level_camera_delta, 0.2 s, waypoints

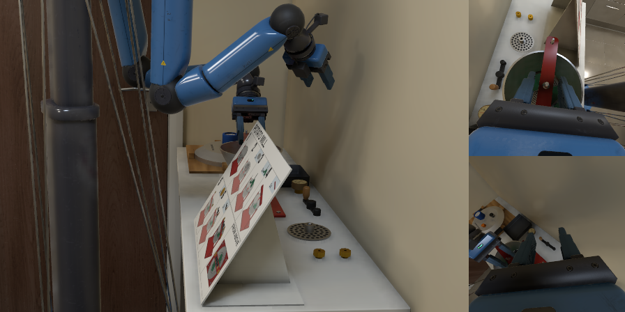R 215 174 1402, 45 64 63, 81 0 -58, 47. L 60 351 1510, 8 73 -68, -99 0 -11, 46. Base. Camera 537, 1 26 97, 100 -4 0

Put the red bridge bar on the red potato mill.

R500499500 L500500500500500500503 B501500500
